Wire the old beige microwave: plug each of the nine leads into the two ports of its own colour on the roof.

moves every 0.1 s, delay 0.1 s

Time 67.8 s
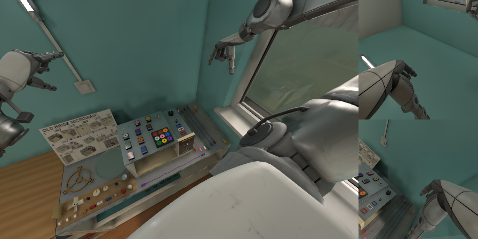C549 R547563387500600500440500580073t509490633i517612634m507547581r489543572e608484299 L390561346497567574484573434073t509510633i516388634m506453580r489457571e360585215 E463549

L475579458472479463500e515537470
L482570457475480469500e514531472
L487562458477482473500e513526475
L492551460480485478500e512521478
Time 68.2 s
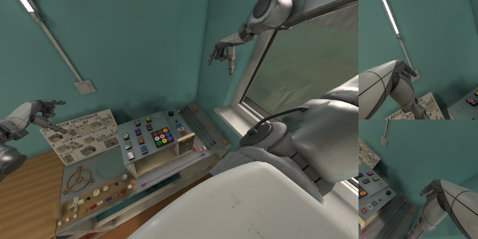C549 R547563387500600500440500580073t509490633i517612634m507547581r489543572e608484300 L382594328521586547538537415073t509510633i516388634m506453580r489457571e366599202 E463549

L496541464483488482500e511515481
L498532469486490486500e509512485
L499523477489493490500e506508490
L500514485493495494500e503505495
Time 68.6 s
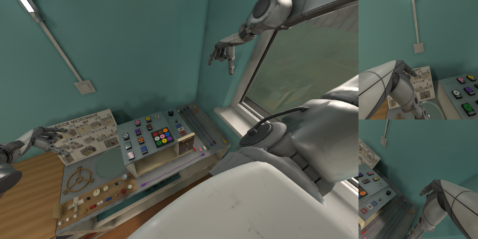C549 R547563387500600500440500580073t509490633i517612634m507547581r489543572e608484300 L381612313538587531558504419073t509510633i516388634m506453580r489457571e370605194 E463549

L501506492
hold
L500499499
hold
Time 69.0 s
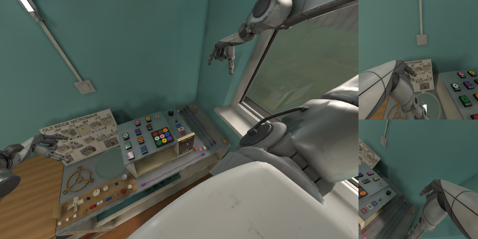C549 R547563387500600500440500580073t509490633i517612634m507547581r489543572e608484300 L381613311539587529560500420073t509510633i516388634m506453580r489457571e371606193 E463549

hold
hold
L500499498
L500499497
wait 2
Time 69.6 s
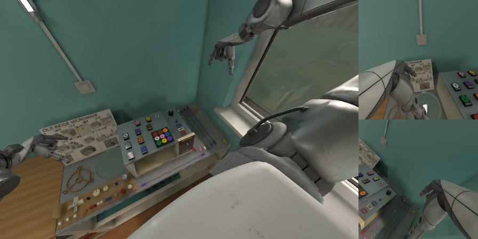C549 R547563387500600500440500580073t509490633i517612634m507547581r489543572e608484300 L381613311539587529560500420073t509510633i516388634m506453580r489457571e371606193 E463549

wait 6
R499500499
R496503500501500502500
R492507503501500504500
R487512505501500507500
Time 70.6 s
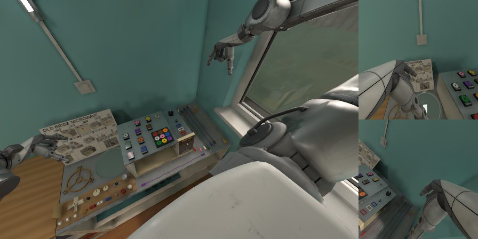C549 R545565388497600501440498580074t509490633i517612634m507547581r489543572e608485302 L381613311539587529560500420073t509510633i516388634m506453580r489457571e371606193 E463549

R482517507502501509500
R477521508502501512500
R472524509502502514500
R466526508502503516500
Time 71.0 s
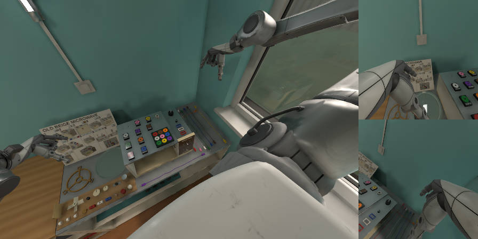C549 R535573392481598503443487581074t509490633i517612634m507547580r489543572e612495311 L381613311539587529560500420073t509510633i516388634m506453580r489457571e371606193 E463549

R462528507502504517500
R458529505501505518500 L500499498
R455530503500506520500
R453531500500508521500
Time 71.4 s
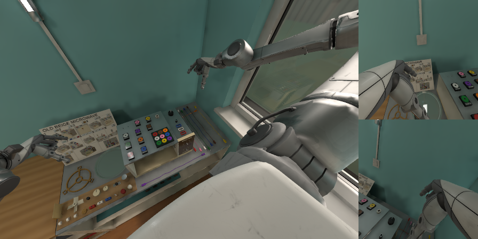C549 R516586396457590505454473584074t509490633i517612634m507547580r489543572e615513325 L381613310539587529560500420073t509510633i516388634m506453580r489457571e371606193 E463549

R451530496499509521500
R452530492497511521500e491566534
R451529487495512521500e485568532
R451527483494513520500e479570529
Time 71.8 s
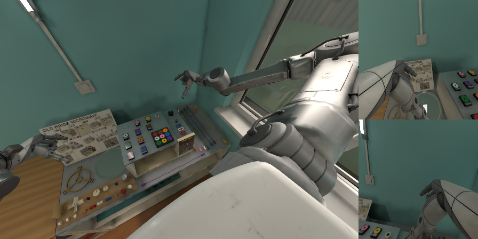C549 R495598394433573510477466591074t509490633i517612634m507547580r489543572e611540339 L381613310539587529560500420073t509510633i516388634m506453580r489457571e371605193 E463549

R453526479493514519500e474571525
R455525475492514517500
R458524470490514515500
R461522466489514513500e461569509
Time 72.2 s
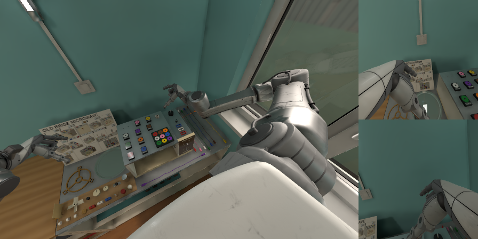C549 R475608384419556517504476597074t509490633i517612634m507547580r489543572e600569347 L381613310539587529560500420073t509510633i516388634m506453580r489457571e371605193 E463549

R465520463488514511500e458563505
R468517461488513509500e456558501
R471515460488512507500e455554497
R475512460489510506500e456548493
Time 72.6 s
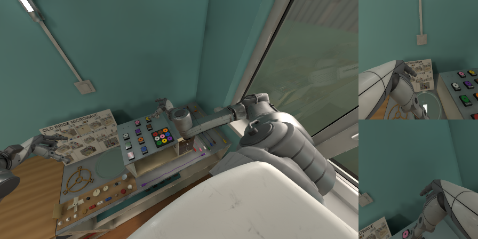C549 R461616369415548524525495597074t509490633i517612634m507547580r489543572e582595347 L381613310539587529560500420073t509510633i516388634m506453580r489457571e371606193 E463549

R479510460489509504500e457542490
R483508461489508503500e459536489
R486506463490507502500e462530488
R488504467491506501500e465526488
